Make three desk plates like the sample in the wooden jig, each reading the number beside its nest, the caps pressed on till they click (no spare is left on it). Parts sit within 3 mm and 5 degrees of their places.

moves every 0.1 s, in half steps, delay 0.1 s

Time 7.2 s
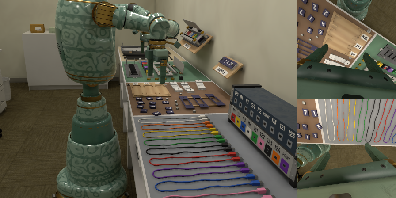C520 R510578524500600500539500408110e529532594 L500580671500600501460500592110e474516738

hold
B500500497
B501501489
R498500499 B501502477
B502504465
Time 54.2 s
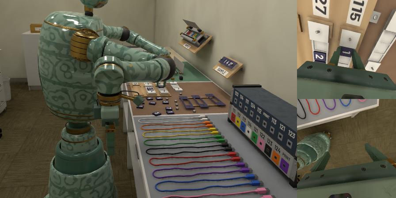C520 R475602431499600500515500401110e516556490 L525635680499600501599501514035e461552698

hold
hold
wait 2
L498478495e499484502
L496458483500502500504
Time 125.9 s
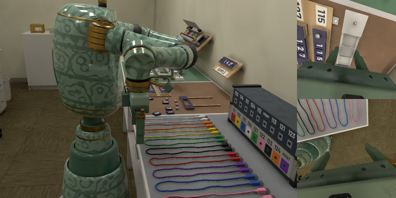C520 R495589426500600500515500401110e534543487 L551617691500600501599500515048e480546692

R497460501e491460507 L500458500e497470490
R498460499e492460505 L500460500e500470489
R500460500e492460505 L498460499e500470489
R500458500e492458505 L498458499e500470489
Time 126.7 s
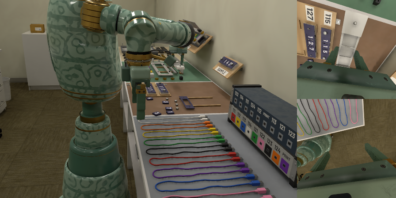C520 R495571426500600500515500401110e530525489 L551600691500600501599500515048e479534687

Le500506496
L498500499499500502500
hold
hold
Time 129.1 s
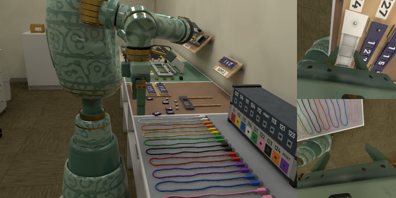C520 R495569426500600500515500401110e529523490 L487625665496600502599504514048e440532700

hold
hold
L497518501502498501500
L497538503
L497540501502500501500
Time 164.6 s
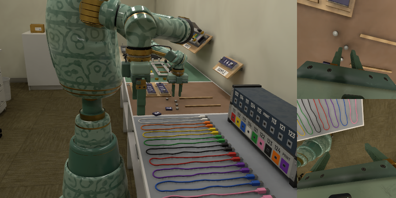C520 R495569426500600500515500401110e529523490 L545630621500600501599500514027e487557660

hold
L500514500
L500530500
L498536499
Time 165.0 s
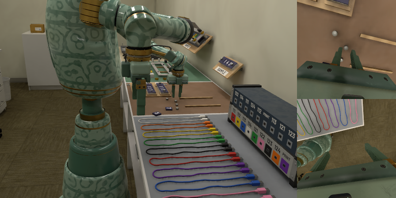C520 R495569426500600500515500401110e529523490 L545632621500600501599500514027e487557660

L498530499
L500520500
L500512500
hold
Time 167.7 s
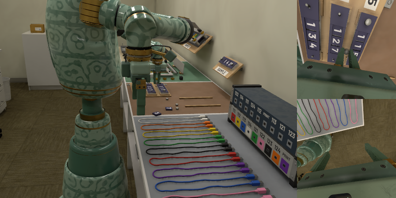C520 R495569426500600500515500401110e529523490 L515625668500600501599500514015e454543694

L452506574
L462506558
L473506541
L488504521
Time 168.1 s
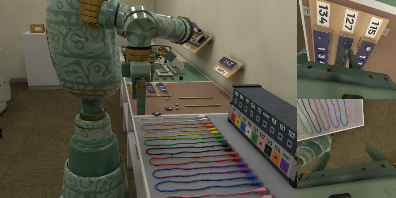C520 R495569426500600500515500401110e529523490 L506626684500600501599500514015e444536698

L495502507
hold
hold
hold
L500508500
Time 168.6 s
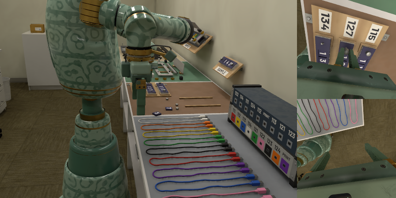C520 R495569426500600500515500401110e529523490 L504627687499600501599500514015e443535699

L500516500
L498518499
L500514500
L500512500
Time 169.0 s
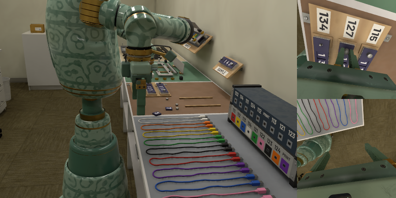C520 R495569426500600500515500401110e529523490 L504630687499600501599500514015e444536698

L500512500
hold
hold
hold
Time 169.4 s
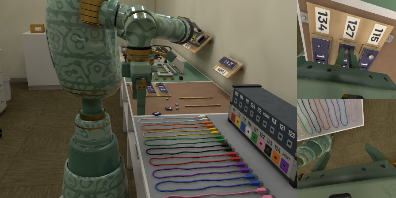C520 R495569426500600500515500401110e529523490 L504631687499600501599501514015e444538698

L500502500500498500510
L500502500500500500508
L500502500500500500500
hold
hold
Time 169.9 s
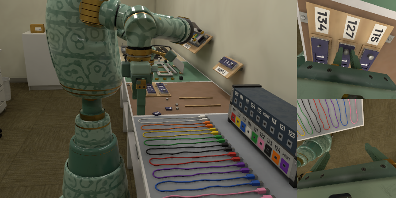C520 R495569426500600500515500401110e529523490 L504632687499600501599500514023e444538697

hold
L499482502
L499470502
L499476502
hold
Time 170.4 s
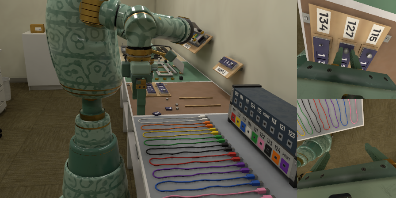C520 R495569426500600500515500401110e529523490 L504629687499600501599500515023e443536698

hold
L500500500500500500477
hold
hold
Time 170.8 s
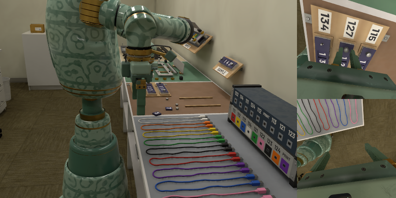C520 R495569426500600500515500401110e529523490 L504628687499600501599500515013e443535699

hold
hold
L500506500
L500514500
L498516499
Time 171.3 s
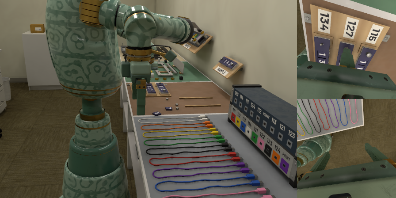C520 R495569426500600500515500401110e529523490 L504629687499600501599500515000e443536698

L498518499
L498522499
R501498503499500502500 L498526499
hold
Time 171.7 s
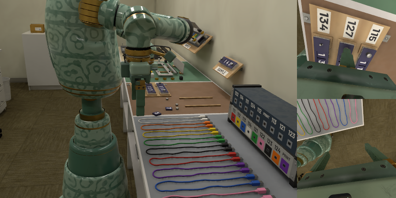C520 R495570426500600500515500401110e529523490 L504629687500600501599500515000e444536698

hold
hold
L498504499
L503484493499502502527
R501498503 L518476464
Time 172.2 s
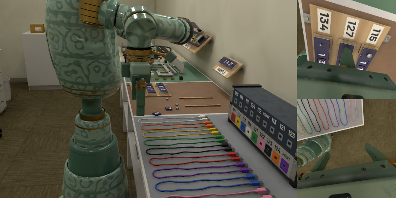C520 R495570426499600500515500401110e529523490 L504629687499600501599501514000e444536698

L532478433
L541488415e543524484
L547494411
L549498407
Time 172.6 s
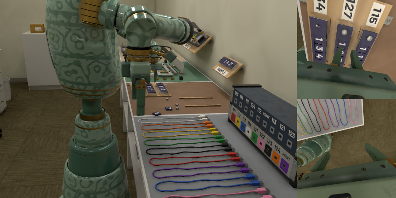C520 R495570426499600500515500401110e529523490 L511625673499600501599501514027e449539696

L547500407
L547498407
L547500407
L548500409
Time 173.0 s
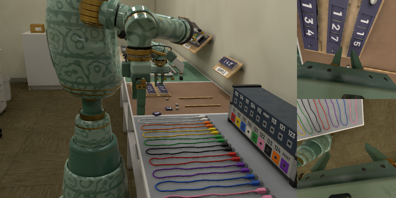C520 R495569426499600500515500401110e529523490 L521625653499600501599501514027e461547689

L548500409
L546500408
L547500407
L549500407
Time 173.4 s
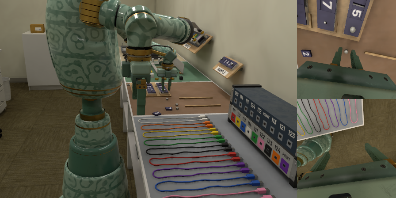C520 R495569426499600500515500401110e529523490 L531625633499600501599501514027e475553677

L546504408499500497500
L543510416
L538514423
L531516441
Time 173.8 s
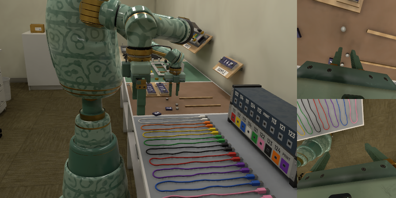C520 R495569426499600500515500401110e529523490 L541627614500600501599500514027e486557662

L521516461
L510510480
hold
hold
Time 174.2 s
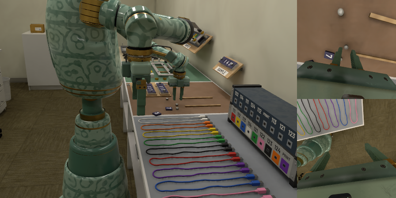C520 R495570426499600500515500401110e529523490 L545630607500600501599500514027e491558651

hold
hold
L500514500
L497530501
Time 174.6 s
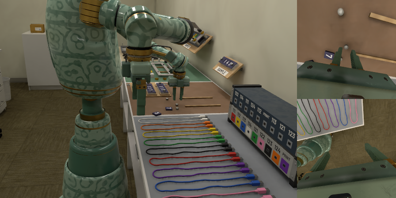C520 R495570426499600500515500401110e529523490 L545630607500600501599500514027e491558651

L497534501
L499530502
L500522500
L500512500
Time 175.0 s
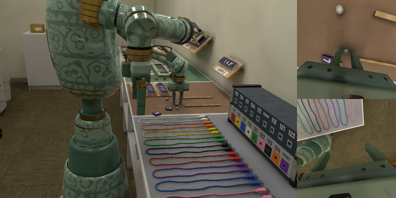C520 R495570426499600500515500401110e529523490 L545637607500600501599500514027e490560649

hold
hold
L500500500500500500481
hold
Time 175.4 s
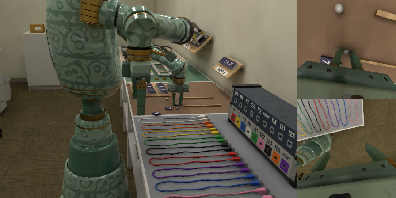C520 R495569426499600500515500401110e529523490 L545638607500600501599500514027e490561648

hold
hold
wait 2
L497478503
L490454509
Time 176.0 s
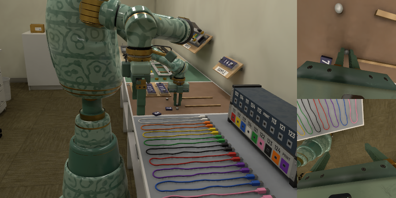C520 R495570426499600500515500401110e529523490 L545638607500600501599500514015e490561648

L478442524
L463444541
L449460560
L438480572
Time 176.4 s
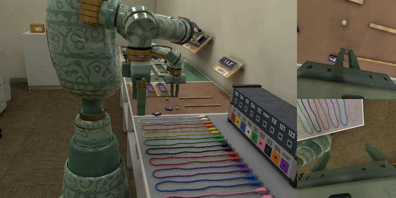C520 R495570426499600500515500401110e529523490 L540626613501600501599499514015e487558658

L431494579
L430500580
L430502580
L433502579
